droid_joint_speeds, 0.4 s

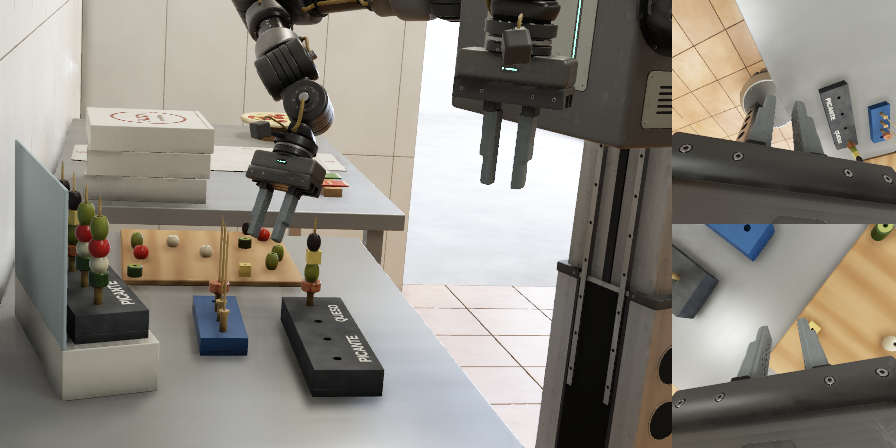R joints 75 65 -115 138 -32 -46 -75, 379 -280 88, 43 25 -87, 50 -87 0, 31. L joints 131 43 -127 129 -66 19 -154, 420 300 299, 0 0 -100, 57 -82 0, 20. Torso joints 841. Camera 1108 1099 490, -51 -83 -24, -86 51 7

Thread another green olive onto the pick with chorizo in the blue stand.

[-0.39, 0.40, 0.02, -0.05, 0.57, 0.17, -0.77, 0.72, 0.00, 0.00, 0.00, -0.01, 0.00, 0.00, -0.01, 0.82, 0.000]
